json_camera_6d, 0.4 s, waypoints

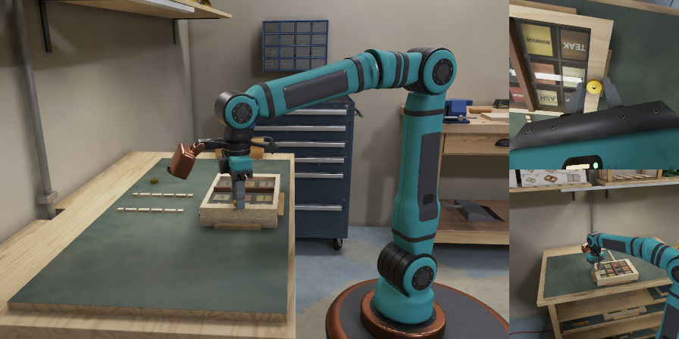R -40 77 1058, 2 95 30, 27 28 -92, 33. Base. Camera 466, -1 -96 -29
{"arm": {"position": [-0.040, 0.077, 1.058], "rotation": [0.964, -0.094, 0.250, 0.266, 0.281, -0.922], "gripper": 0.033}, "base": [0.000, 0.000, 0.000]}

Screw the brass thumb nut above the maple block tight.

{"arm": {"position": [-0.040, 0.076, 1.058], "rotation": [0.314, -0.288, 0.905, 0.949, 0.080, -0.304], "gripper": 0.032}, "base": [0.000, 0.000, 0.000]}
